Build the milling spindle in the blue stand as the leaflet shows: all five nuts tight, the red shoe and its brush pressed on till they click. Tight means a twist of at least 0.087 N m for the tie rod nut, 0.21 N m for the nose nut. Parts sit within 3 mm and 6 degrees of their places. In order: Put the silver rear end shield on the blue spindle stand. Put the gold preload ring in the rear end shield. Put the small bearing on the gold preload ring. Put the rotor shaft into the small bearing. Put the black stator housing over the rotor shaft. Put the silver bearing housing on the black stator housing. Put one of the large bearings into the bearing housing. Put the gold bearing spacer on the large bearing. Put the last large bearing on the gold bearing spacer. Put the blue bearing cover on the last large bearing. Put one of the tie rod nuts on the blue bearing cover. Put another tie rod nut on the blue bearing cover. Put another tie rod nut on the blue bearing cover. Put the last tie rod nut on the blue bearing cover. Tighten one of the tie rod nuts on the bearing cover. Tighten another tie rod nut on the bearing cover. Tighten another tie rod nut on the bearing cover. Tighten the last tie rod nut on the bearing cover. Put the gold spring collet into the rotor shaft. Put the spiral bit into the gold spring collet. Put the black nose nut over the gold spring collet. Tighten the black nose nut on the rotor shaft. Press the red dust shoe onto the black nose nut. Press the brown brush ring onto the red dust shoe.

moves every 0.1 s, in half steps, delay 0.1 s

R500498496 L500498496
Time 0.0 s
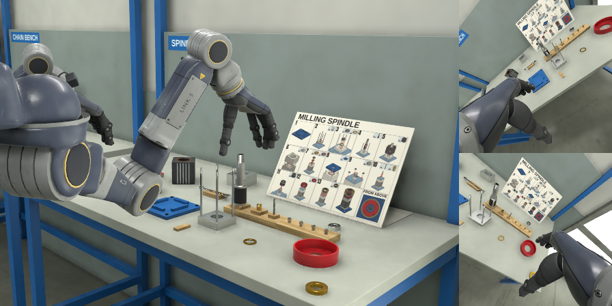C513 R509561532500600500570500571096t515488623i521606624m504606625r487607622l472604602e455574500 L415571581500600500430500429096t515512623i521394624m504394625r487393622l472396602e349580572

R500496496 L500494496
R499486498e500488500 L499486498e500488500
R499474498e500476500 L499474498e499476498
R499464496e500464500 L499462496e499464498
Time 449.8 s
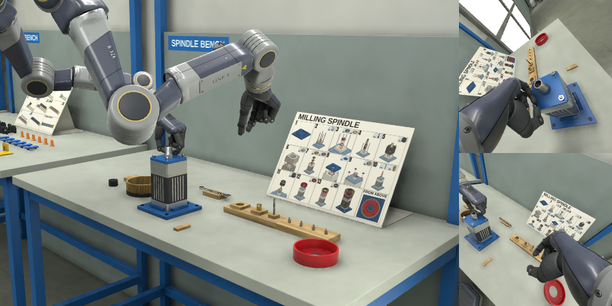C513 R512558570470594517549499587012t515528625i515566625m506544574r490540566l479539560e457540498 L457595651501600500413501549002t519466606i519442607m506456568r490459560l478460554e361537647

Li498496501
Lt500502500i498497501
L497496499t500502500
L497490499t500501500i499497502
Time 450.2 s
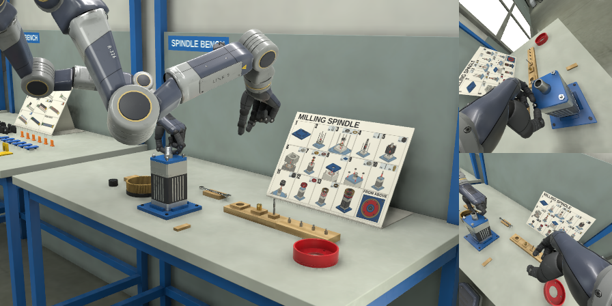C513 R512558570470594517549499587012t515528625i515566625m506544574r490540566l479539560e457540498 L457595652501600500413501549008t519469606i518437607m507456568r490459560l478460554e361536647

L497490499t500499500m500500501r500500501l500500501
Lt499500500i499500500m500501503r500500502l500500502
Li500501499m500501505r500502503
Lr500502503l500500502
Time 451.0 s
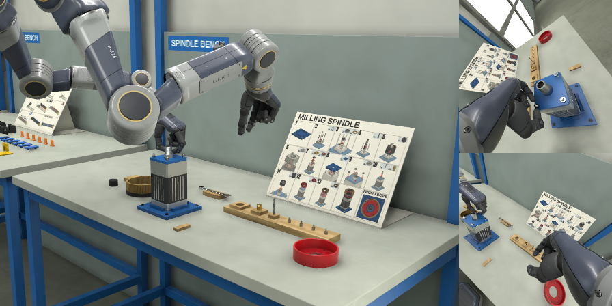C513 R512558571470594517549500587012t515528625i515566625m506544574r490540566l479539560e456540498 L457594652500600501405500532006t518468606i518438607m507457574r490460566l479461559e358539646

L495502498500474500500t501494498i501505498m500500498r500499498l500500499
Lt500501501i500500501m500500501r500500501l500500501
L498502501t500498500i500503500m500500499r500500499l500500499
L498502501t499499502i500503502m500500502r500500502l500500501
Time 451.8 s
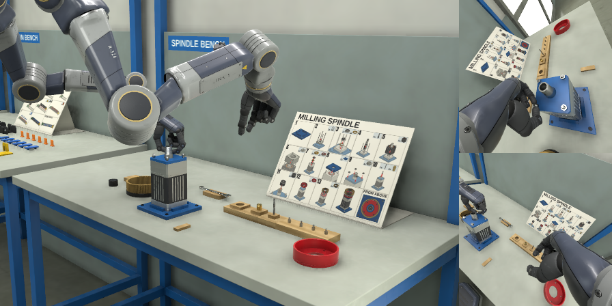C513 R512558570470594517549499587012t515528625i515566625m506544574r490540566l479539560e457540498 L457594652500600501402500521000t517463606i518442608m507457574r490459566l478461560e356540645

Lm500500498r500500498l500500499
Lm500500497l500500498
Li501506498r500500498
Lt500497498i501506497m500500498r499500498l501500498
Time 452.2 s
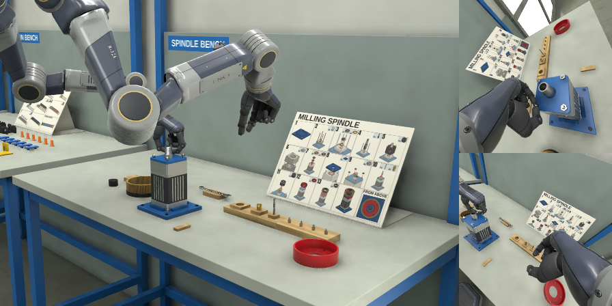C513 R512558570470594517549500587012t515528625i515566625m506544574r490540566l479539560e457540498 L457594652500600501402500521000t518464606i519443608m507457572r491459564l478461558e356540645

Lt500496498i501506497m500500498
Lt500495498i501507497r500500498l500499498
Lt500494497i501508496
L496500500499504498500t501494497m500500499
L496500500499512498500t501493496i502509495r500499499
L496500500500518500500m500500499l501500499
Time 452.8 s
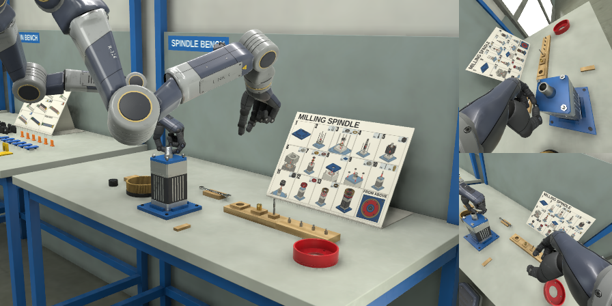C513 R512558570470594517549499587012t515528625i515566625m506544574r490540566l479539560e456540498 L457594652500600500403500522000t518463606i518443608m507457570r490459562l478460556e356540645

L496500500500520500500t501492496i502510495m500500499
L496500500500522500500t500491495i502511494r500500499
L496500500500522500500
L496500500500520500500t500490494i502512493m500499499l500500499
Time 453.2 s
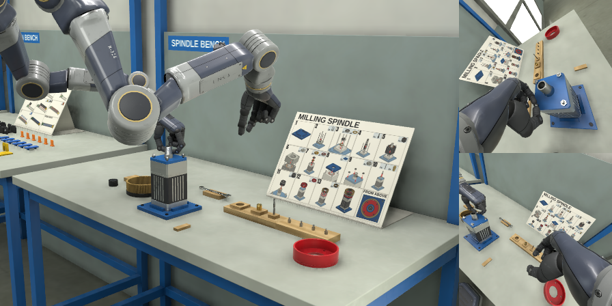C513 R512558570470594517549499587012t515528625i515566625m506544574r490540566l479539560e456540498 L457594652501600500408500538000t519463606i519443608m507457569r490459561l479460555e359537647

L495500498500520500500
L495500498500516500500
Lt500488493i503513492m500500499r500499499
hold
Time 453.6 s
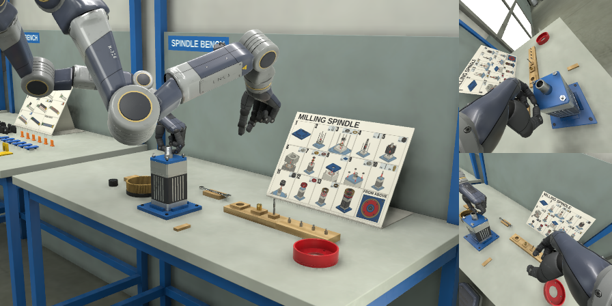C513 R512558570470594517549499587012t515528625i515566625m506544574r490540566l479539560e456540498 L457594652501600500412500548000t519464606i518443608m507456568r490459560l479460554e361536648

Lt500487492i503514491m500500498r499499498l500500499
hold
Lt500494497i502507496m499500500r500500499
Lt500501500i499500500m500500501r501500501l500500501
Lt500502500i500498500
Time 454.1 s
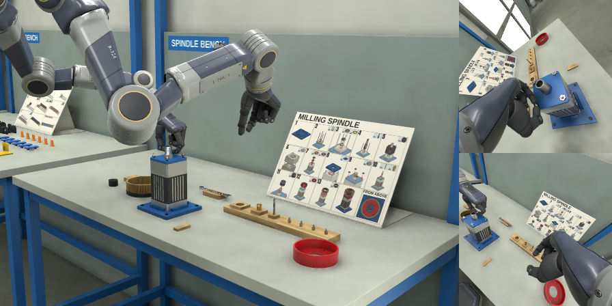C513 R512558570470594517549499587012t515528625i515566625m506544574r490540566l479539560e456540498 L457594652501600500413500549000t519464606i519443608m506456566r490458559l478460553e361536648

Lt500503500i499497500
Lt500505500i499496500
Lt500504501i499495500m500500502r500501502l500500501
Lt499503501m500501505r500502503l500500502
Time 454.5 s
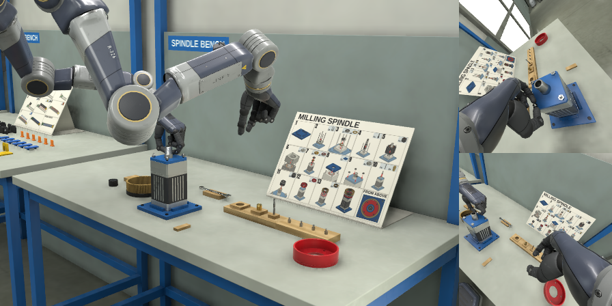C513 R512558570470594517549499587012t515528625i515566625m506544574r490540566l479539560e456540498 L457594652500600500413500549005t519467606i518439608m507456567r491458560l478460554e361536648

Li500498500m499501505r500502503l500500503
L498494501t499501500m499500505r499501503l500500502
L497492499r499500503l501501503
L497492499l500500501
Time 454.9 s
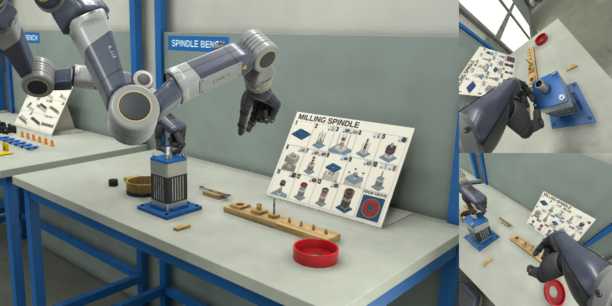C513 R512558571470594517549499587012t515528625i515566625m506544574r490540566l479539560e457540498 L457594652500600500413500549008t518469606i518436608m506456573r490460564l478460558e361536648

Lm500500501r500500502l500500501
Ll500501501
Ll501501501
hold
Rt500498500i500502501
Rt500489502i499513503
Rt500475502i499527502
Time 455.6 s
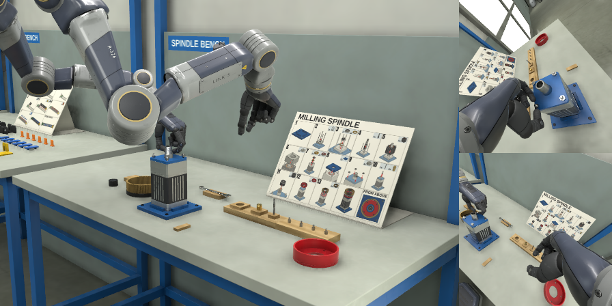C513 R512558570470594517549499587014t515527625i515568626m506544575r490540566l479539560e457540498 L457593652500600500413500549009t518470606i518436608m506457574r490460566l479461559e361536648

Rt500466499i500533498
Rt500470496i501526495
hold
Rt500492498
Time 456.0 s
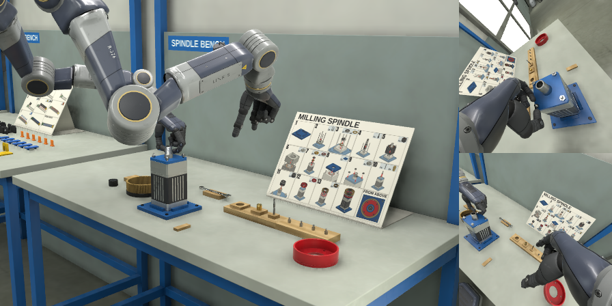C513 R512558570470594517549499587061t515496625i515600626m506544575r490540566l479539560e457540498 L457593652500600500413500549009t518470606i518436608m506457574r490460566l479461559e361536648

hold
hold
hold
R494500502t500501500i499500500 L496494500
R481506518499502496500t500509501i499492500 L493474503500498500500
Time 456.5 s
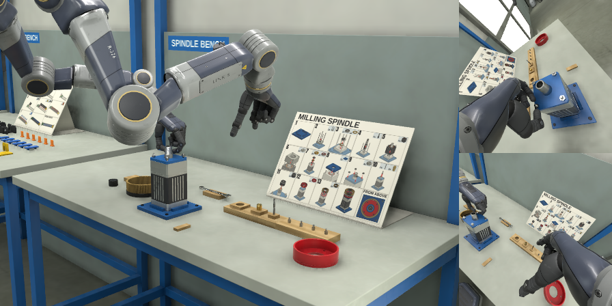C513 R512558570470594517549499587070t515488623i515601625m506544575r490540566l479539560e457540498 L457593652500600500413500549009t518470606i518436608m506457574r490460566l479461559e361536648

R462512536496502495500t500514501i500489500 L486452507498494501500
R446518555495502493500t500514499i500489497 L457446522494484500500e457500512
R435522567494504489500t500512493i500490489 L427452540489472500500e430512501
R429524572494504489500t500513486i501488483 L412460550487466499500e422520486
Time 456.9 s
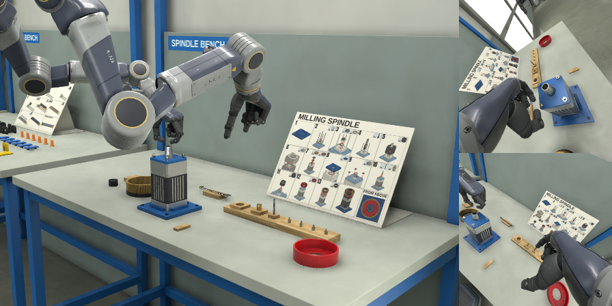C513 R504562579475596515550500587049t515503624i515588624m506544575r490540566l479539560e450545503 L451584655500600497409501541009t518470606i518436608m506457574r490460566l479461559e351537649

R429526573494504489500t501511485i502490486 L408464551487464499500e428520478
R431526573494504489500t501512488i501490492 L408466551487464500500
R431526573494504489500t501512494i501490498 L410466551485464501500
R431528573493504488500t501509498i501488500e487512533 L412468550485462501500
